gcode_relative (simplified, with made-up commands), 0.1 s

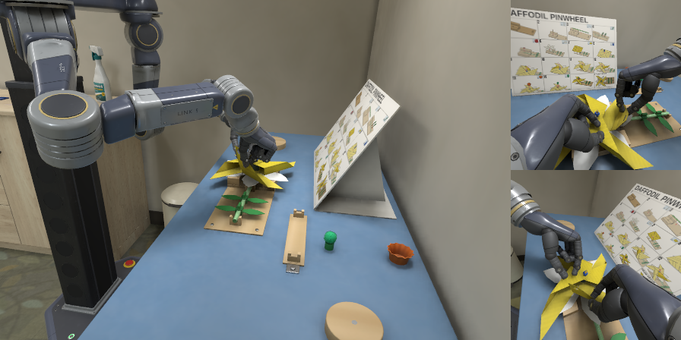R 476 -57 861, -26 19 -94, 69 72 -4, 0, tips 15 39 123, 17 52 124, 7 45 63, -10 42 57, -22 42 51. L 444 20 854, 6 -65 -76, -100 -8 0, 1, tips 15 -35 125, 16 -58 125, 7 -44 74, -10 -40 66, -21 -39 59. Base. Camera 617 -838 1182, -14 91 -39, 99 17 3

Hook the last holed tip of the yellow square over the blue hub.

T1 G91 G1 X1.2 Y1.5 Z-0.8 A-1.4 B3.4 C-0.6 S0.0
T2 G91 G1 X0.0 Y0.0 Z0.0 A0.0 B0.0 C0.0 S1.8
